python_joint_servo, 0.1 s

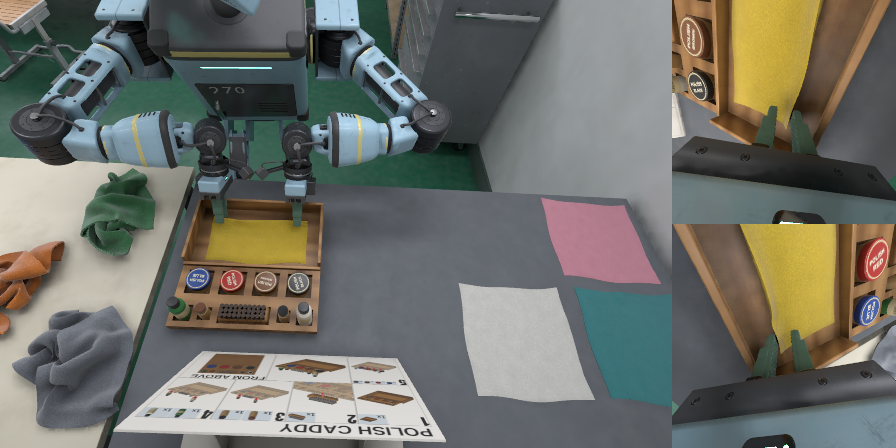R joints 116 23 -99 125 57 -92 19, 442 -61 39, 42 -4 -90, 90 -8 43, 20. L joints 107 42 -89 131 52 -88 -5, 458 136 40, 43 -4 -90, -90 8 -43, 20. Torso joints 362. Base. Camera 949 174 770, -54 7 -84, 6 100 4
right.servo_j([2.031, 0.407, -1.726, 2.175, 0.997, -1.598, 0.324])
right.gripper.move(0.020)
left.servo_j([1.871, 0.727, -1.558, 2.280, 0.911, -1.528, -0.095])
left.gripper.move(0.020)
torso.move(0.362)
base.move(0.000, 0.000, 0.000)

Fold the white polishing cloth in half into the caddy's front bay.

right.servo_j([2.051, 0.404, -1.701, 2.198, 1.029, -1.624, 0.335])
left.servo_j([1.898, 0.732, -1.543, 2.310, 0.946, -1.552, -0.081])
torso.move(0.361)
